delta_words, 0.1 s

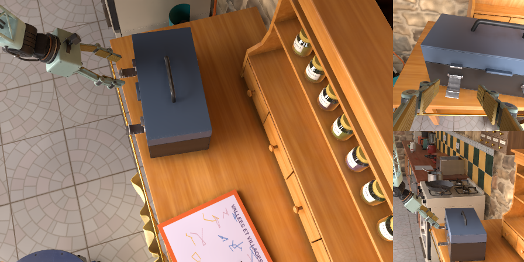R -235 1233 735, 69 71 14, 19 1 -98, 92. Camera 1358, 4 92 38, 100 -4 0

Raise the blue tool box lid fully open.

R right 11 up 29 near 31 tipaway 0
